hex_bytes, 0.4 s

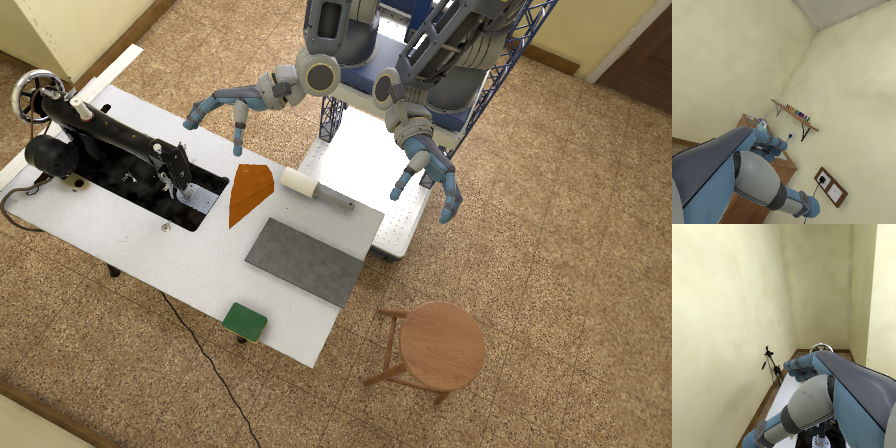R -156 622 414, -43 51 -74, -88 -5 48, 81, tips 13 -10 103, 18 89 104, 3 90 105, -11 90 102. L 184 552 269, -40 10 -91, -91 10 41, 68, tips 13 0 105, 18 -80 106, 3 -82 105, -10 -81 102. Camera 1052, 9 92 38, 100 -10 0

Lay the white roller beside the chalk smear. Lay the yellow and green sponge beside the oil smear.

785617C699DF76F5950008008008008008008008008008008008008004C39F09146506288B23257FF8028007FF7FB7FA8017FC800800800800
